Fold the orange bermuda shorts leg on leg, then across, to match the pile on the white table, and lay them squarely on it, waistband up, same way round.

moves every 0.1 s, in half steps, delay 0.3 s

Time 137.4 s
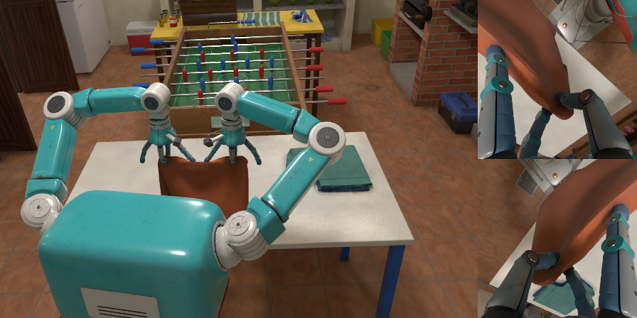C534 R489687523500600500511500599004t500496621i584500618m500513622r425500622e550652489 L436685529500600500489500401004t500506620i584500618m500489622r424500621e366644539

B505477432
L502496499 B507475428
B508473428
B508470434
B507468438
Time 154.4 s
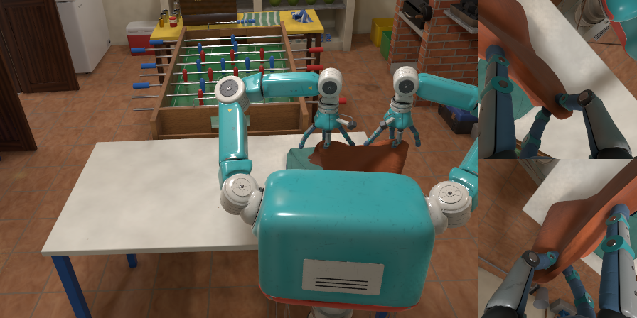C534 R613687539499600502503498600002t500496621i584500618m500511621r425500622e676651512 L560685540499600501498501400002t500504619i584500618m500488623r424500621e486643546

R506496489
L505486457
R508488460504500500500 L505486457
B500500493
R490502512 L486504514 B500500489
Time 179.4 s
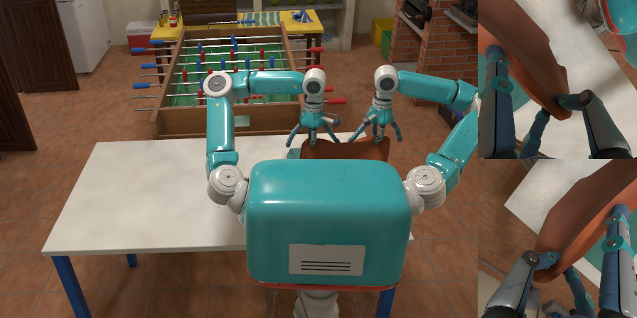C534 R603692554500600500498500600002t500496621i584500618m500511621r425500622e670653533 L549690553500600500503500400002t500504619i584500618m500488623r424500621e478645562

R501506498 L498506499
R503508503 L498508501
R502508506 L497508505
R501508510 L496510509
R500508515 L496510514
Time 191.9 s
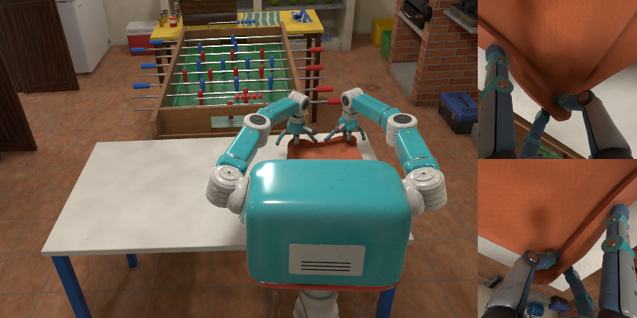C534 R599746642499598518497482598002t500496621i584500618m500511621r425500622e625688563 L546744641500598518503518402002t500503618i584500618m500488623r424500621e505687570

R501498496 L494498493
hold
hold
hold
Rt500528473i502500499m500462461 Lt500477479m500541456
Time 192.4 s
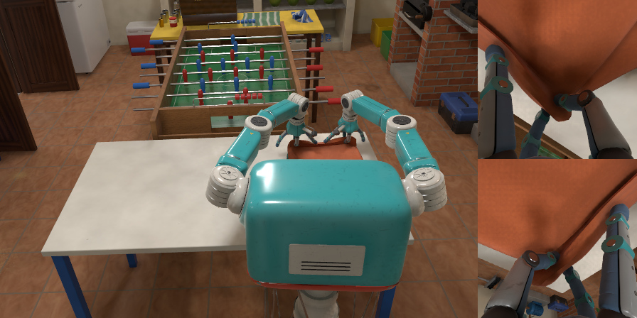C534 R599748643499598519497481598002t500496621i584500618m500511621r425500622e625689563 L546746641500598519503519402002t500503618i584500618m500488623r424500621e506688570

Rt500517485i504500497m500471476r494500497 Lt500488489i504500497m500532472r495500498
Rt500492498i509500493m500498495r486500492 Lt500511501i506500496m500504493r489500494
Rt500473502i507500495m500520502r484500490 Lt500529505i511500492m500481500r485500491
R500496494t500471502i508500494m500526503r486500491 Lt500531505i510500492m500475501
Rt500476502i506500495m500525504r490500493 L498496492t500524503i508500493m500475503r491500493
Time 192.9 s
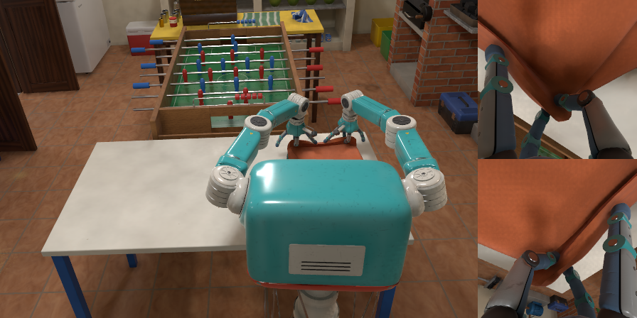C534 R599748643499598519497481598003t500495621i585500618m500511621r424500621e625689563 L546746641500598519503519402002t500503618i584500618m500488623r423500621e505688570

Rt500491500m500512501 Lt500508501i508500492m500488501r493500495
Rt500499500m500503500r498500498 Li507500494m500497500
Lt500498500i507500493r497500498
R498494494m500499500 Li506500493m500501500
Rr498500498 L498494492i500500499
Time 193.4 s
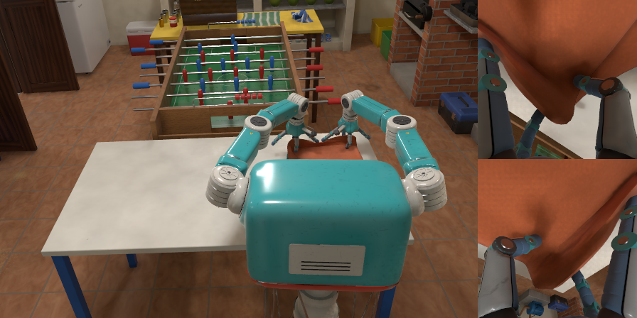C534 R600748643499598519497481598058t500464623i595500610m500535623r404500609e625689563 L546746642500598519503519402058t500536623i593500611m500465623r407500611e505688570

R500492494r497500497 L498492492i498500502
R500492494t500502500m500496500r498500498 L498490492i499500501
R500490494t500506499i498500501m500491498r500500499 L496490493
Rt500509498i495500504m500487497r503500502 L496492493i500500501
R500492494t500498501i502500499m500503501r498500498 L496492493
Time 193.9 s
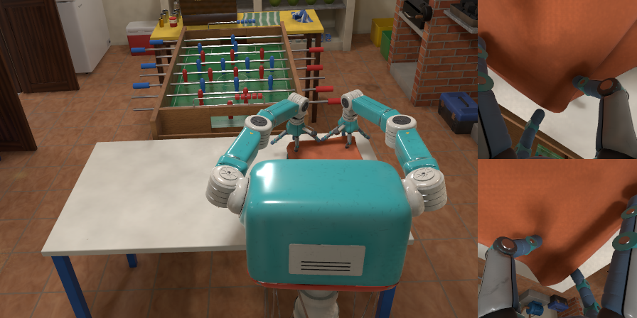C534 R599747643499598519497481598056t500465623i596500609m500535623r406500611e625689563 L546746642500598519503519402056t500535623i596500608m500466623r404500609e506688570

R500492494t500495501i502500498r495500495
R500492494i506500494r492500493 L498492492
R500492494i503500497m500503500
L498494492
R500494494i503500497r497500497 L496494493
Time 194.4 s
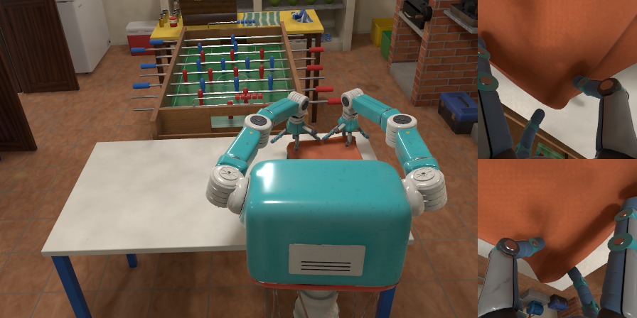C534 R600746643499598519497481598050t500468623i592500612m500531623r409500613e625688563 L546744642500598519503519402056t500535623i597500608m500466623r404500609e505687570

hold
hold
hold
Rr497500497
hold
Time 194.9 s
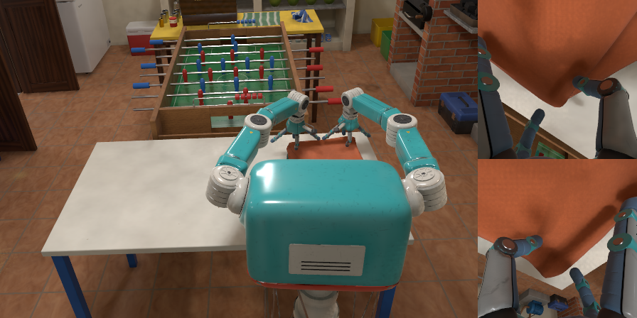C534 R600745643499598519497481598055t500466623i592500612m500534623r405500610e625688563 L546743642500598519503519402056t500535623i596500608m500466623r404500609e505687570

R500496492
R499496490
hold
hold
hold
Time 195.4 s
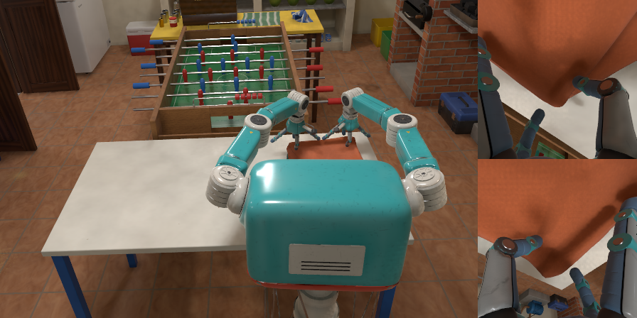C534 R599745643499598519497481598055t500466623i592500612m500534623r406500610e625688563 L546743642500598519503519402056t500535623i596500608m500466623r404500609e505687570

R502492491498500501500 L499496488
R504490486 L500494485498500501500
R505488482496500499500 L497494484496500501500
R507490481 L501494483496500499500
R506492484496500499500 L499496484496500499500
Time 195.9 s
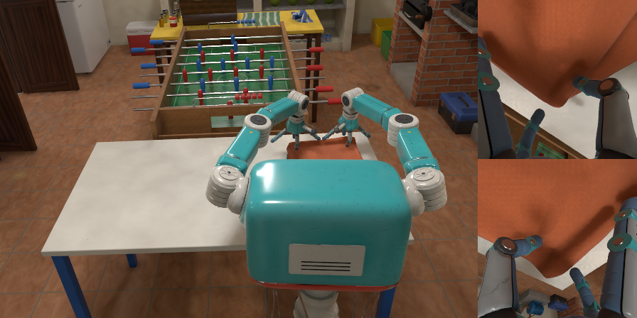C534 R600745642499598518497482598055t500466623i592500612m500534623r406500610e626688563 L546743641500598519503519402056t500535623i596500608m500466623r404500609e505687571

R504494484494500500500 L497496484494500500500
R502498487 L498498486
R501500489496500499500 L499500488498500499500
R502508491 L495506489498500501500
R500512492 L497510490498500501500
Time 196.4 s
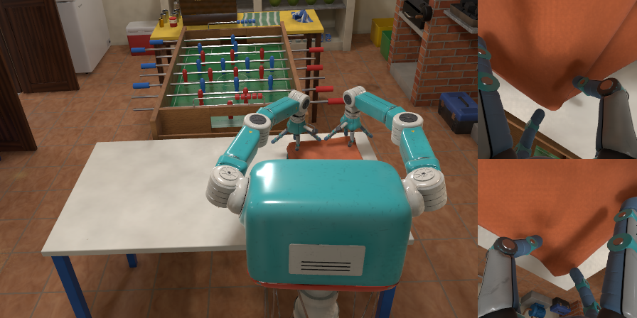C534 R601743639500599514497486599055t500466623i592500612m500534623r406500610e629687563 L546743639500599514503514401056t500535623i596500608m500466623r404500609e505686570

R502516493 L497514490
R500516494 L497514490
R498516494498500501500 L494512493500500500500
R499514496 L496510495
R501506496
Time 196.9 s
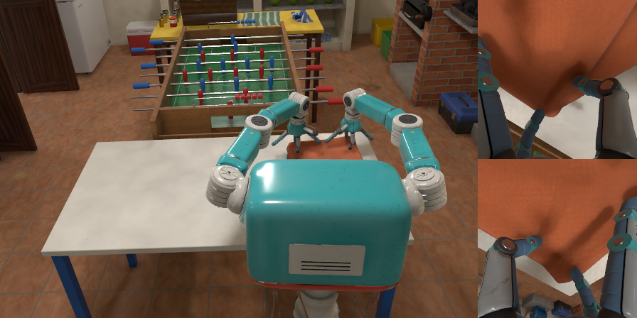C534 R602746637500599512497488599055t500466623i592500612m500534623r406500610e629688563 L547746638500599512502512401056t500535623i596500608m500466623r404500609e506688570

hold
hold
L498500492500500500500
hold
hold
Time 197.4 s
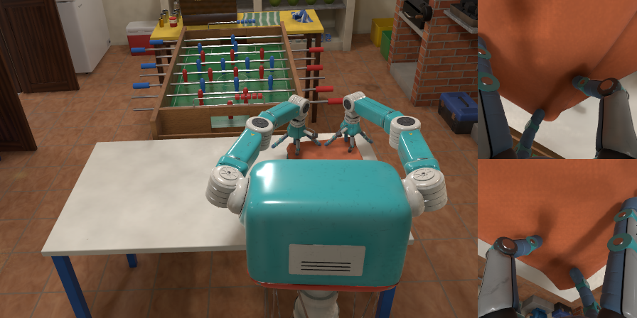C534 R601749637500599511497489599055t500466623i592500612m500534623r406500610e628690563 L546748638500599512503512401055t500534623i596500608m500466623r404500609e507689570

Rt500500501
R499500496
hold
Lt500500501
R501498496
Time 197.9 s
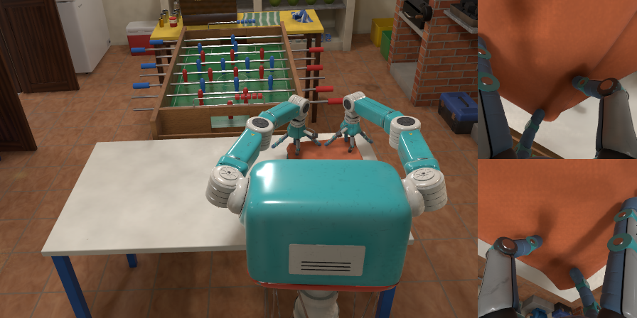C534 R601749637500599511497489599055t500466623i592500612m500534623r406500610e628690563 L546748637500599511503511401055t500534623i596500608m500466623r404500609e507690570

hold
Rt500499500
R499500496
R499504496 L496504495
R501508496 L496508495
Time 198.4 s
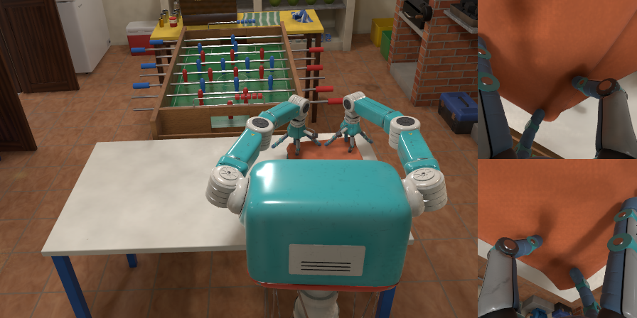C534 R601750637500599511497489599055t500466624i592500612m500534623r406500610e628690563 L546748637500599511503511401055t500534623i596500608m500466623r404500609e507690570

R501510496 L498510494t500501500
R499512496t500499500 L498512494
R499514498 L496514495
R499516498
L497514497t500503501
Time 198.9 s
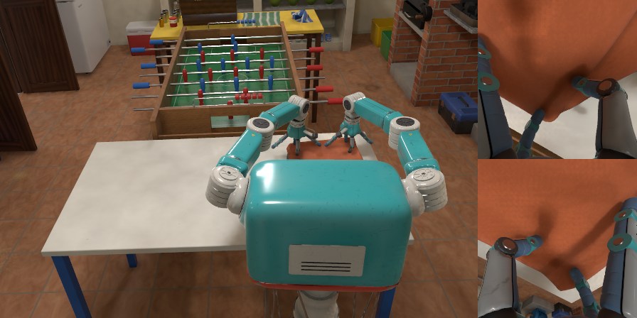C534 R601750637500599511497489599054t500466623i592500612m500534623r406500610e627691563 L546748637500599511502511401054t500533623i596500608m500466623r404500609e508690569

hold
hold
Rt500497502 Lt500504502
Lt500505502
Rt500496502
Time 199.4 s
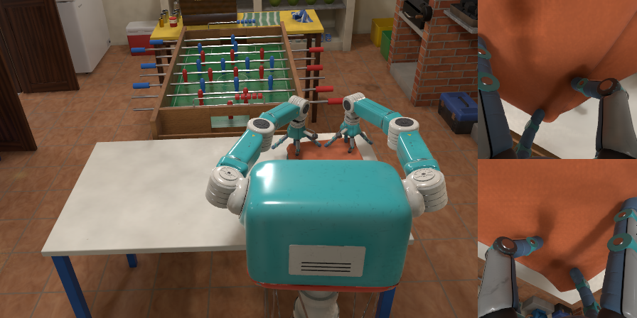C534 R601751637500599510497490599054t500467622i592500612m500534623r406500610e627691563 L546749637500599511503511401053t500532622i596500608m500466623r404500609e508690569

R500512500t500496502m500501500 L498510499
R499502498504500501500 L497500497504500501500t500506502
R501488498508500500500t500496502e517488501 L497488497506500500500t500506502
R501476496510500499500t500496502 L496476495508500500500
R500462494511502501500m500499500 L496464493510500499500
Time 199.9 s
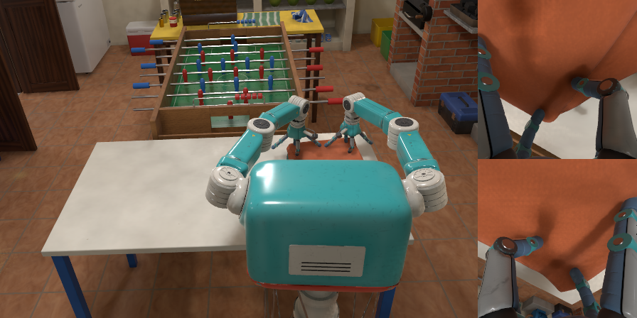C534 R601750637500599510497490599054t500467622i592500612m500534623r406500610e626691563 L546749637500599511503511401054t500533622i596500608m500466623r404500609e508690569

R500454492509500502500m500499500 L495454491510500499500t500501500
R499448490508500500500t500502499 L495450491508500500500t500497499
R502448487506500500500 L492450488506500500500t500496499
R508444485506500500500 L489448484504500501500
R511442482t500501499 L484446480504500501500
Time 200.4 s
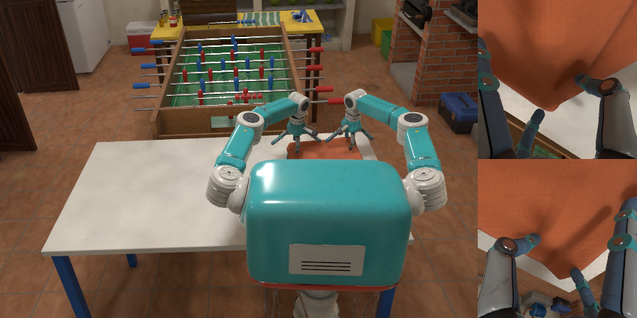C534 R602744637500599517497483599058t500463625i592500612m500534623r406500610e634686562 L546742637500598518503518402059t500538624i596500608m500466623r404500609e498684572

R512442478504500501500 L480446475
R513444473504500501500 L477448471504500499500
R516446470504500501500 L478452467504500499500
R516452468e528474483 L477456465
R517458466 L477460465
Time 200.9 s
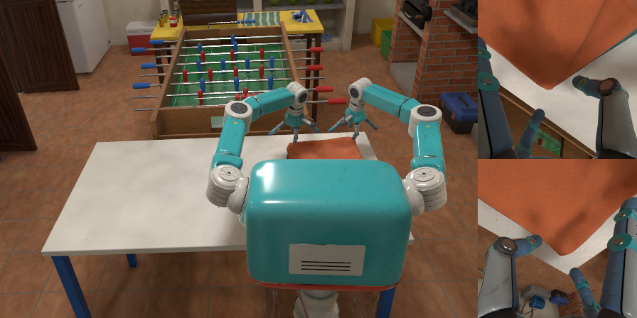C534 R604730634500598522497478598055t500466623i592500612m500534623r406500610e642678559 L543728633499597522502522403056t500535623i596500608m500466623r404500609e489675573

R517462464 L477462465
R515466460500500500500 L477466463
R517468459 L476470461
R517472459 L479474463e472478489
R515476460 L479478464e476480490
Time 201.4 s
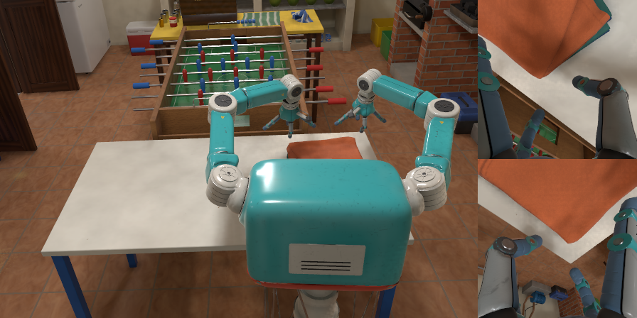C534 R608718626499597524498476597055t500466623i592500612m500534623r406500610e652671554 L537717625500597525502525403056t500535623i596500608m500466623r404500609e477666571

R514478463 L481480464e477488492
R513482465 L482482468
R510486470 L484486473
R507492481 L491492484
hold
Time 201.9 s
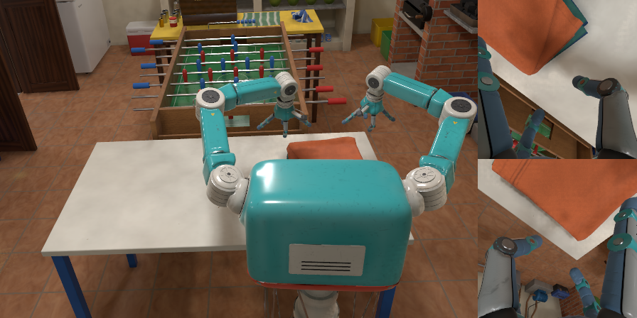C534 R613711616499597524498476597055t500466623i592500612m500534623r406500610e661668548 L531711615500597524502524403056t500535623i596500608m500466623r404500609e467661568

hold
R499498498
L499498496
hold
hold
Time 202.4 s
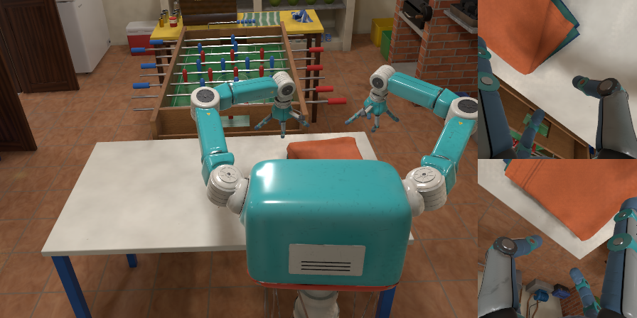C534 R615710612499597524498476597055t500466623i592500612m500534623r406500610e664667546 L529710612500597524502524403056t500535623i596500608m500466623r404500609e465659567

R498496499
hold
R499496498
hold
hold
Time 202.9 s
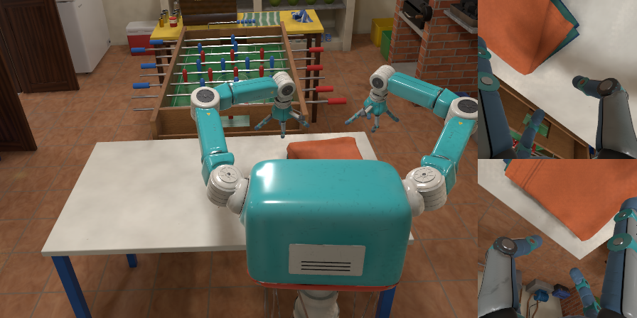C534 R614710612499597524498476597055t500466623i592500612m500534623r406500610e664667546 L529710612500597524502524403056t500535623i596500608m500466623r404500609e464659567

R500498485t500491500m500509500 L496498487t500508500m500492500
R500498471t500483500m500518500 L493498475498500501500t500517500m500483500
R499496461498500499500t500477500m500525500 L490498465t500524500m500476500
R500496456496500499500t500481500m500521500e511492488 L487498462496500501500t500519500m500479500
R499498452496500501500 L486500458496500499500
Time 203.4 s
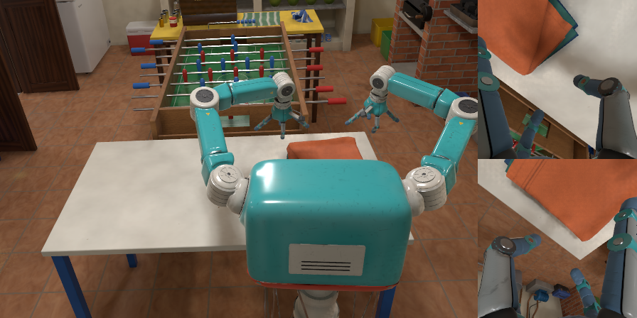C534 R615710610499597524498476597064t500461623i592500612m500538623r406500610e664667545 L529710611500597524502524403063t500539623i596500608m500462623r404500609e464659567

R499498448496500501500 L485498455496500499500
R500498444496500499500 L485500450496500499500
R500496442496500499500 L483500449496500499500
R498498438494500500500 L482500447496500499500
R500498435 L481498443494500502500
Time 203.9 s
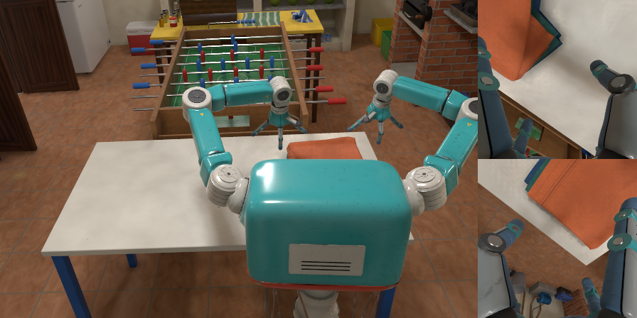C534 R615710598500598521498479598109t500439623i592500612m500561623r405500610e669665540 L526710600500598521502521402109t500561624i596500608m500439623r404500609e458658565

R501498433496500499500 L481500443494500502500
R502498435494500500500 L483500442496500499500
R500498435 L481500443494500500500
R500498435494500502500e512492478 L481498443494500500500
R500496435494500500500e512490478 L482498445496500499500e482492487
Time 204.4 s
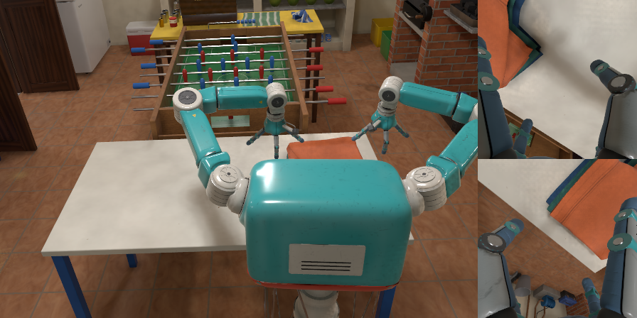C534 R615710582500599517498483599110t500439623i592500612m500562623r405500610e675664534 L521711586499599517502517401109t500561624i596500608m500438623r404500609e451657562

R499496440e511492480 L482498447496500499500
R498498444496500499500 L483500451
R499498448 L486500454496500501500
R500496450496500501500 L488498458494500502500
R499496454496500501500 L488498460
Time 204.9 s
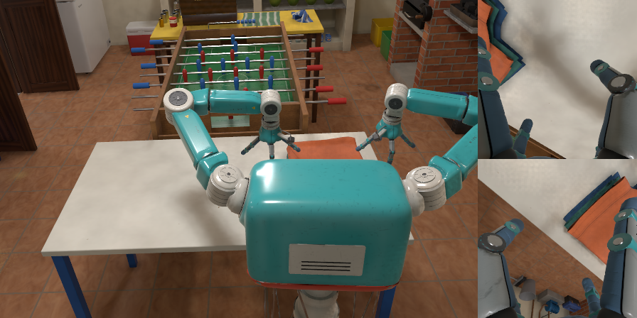C534 R615710565500599513498487599110t500439623i592500612m500562623r405500610e680662527 L516711571500599513502513401109t500561624i596500608m500438623r404500609e445655558

R499498461 L490500465498500499500
R499498469496500499500 L490500472498500499500
R501498481 L493498483
R500496492
hold
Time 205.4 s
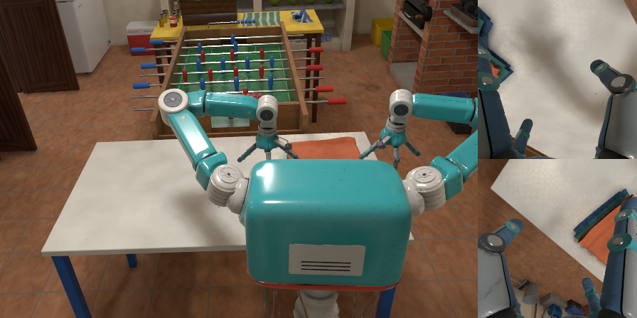C534 R615710553500600510498490599110t500439623i592500612m500562623r405500610e682660522 L513712561500600510502510400109t500561624i596500608m500438623r404500609e442655555

hold
hold
hold
hold
hold
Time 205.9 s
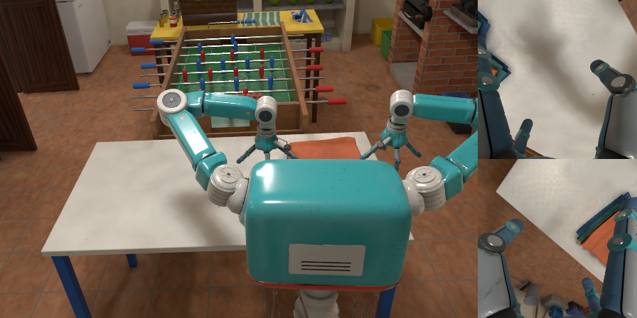C534 R615709552500600508498492600110t500439623i592500612m500562623r405500610e683660521 L513712560500600509502509400109t500561624i596500608m500438623r404500609e441655555

hold
hold
hold
hold
hold
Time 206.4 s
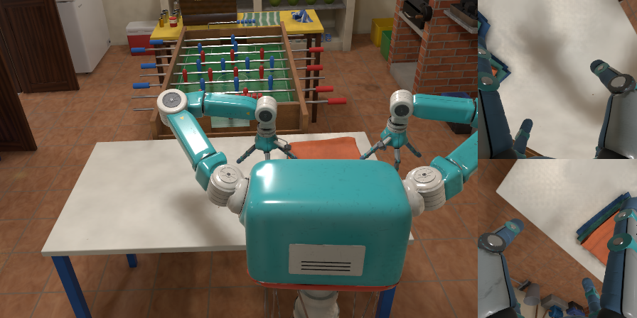C534 R615709552500600508498492600110t500439623i592500612m500562623r405500610e683660521 L513712560500600509502509400109t500561624i596500608m500438623r404500609e441655555

done
